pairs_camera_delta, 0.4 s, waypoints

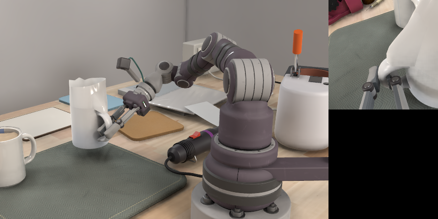R -117 42 937, -62 67 -41, -69 -24 68, 9. Camera 1340, 0 -94 -33

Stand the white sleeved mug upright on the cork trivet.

position x=+6 y=-21 z=+67 rotation rx=-0.3 ry=+26.9 rz=+9.4 grip=-9
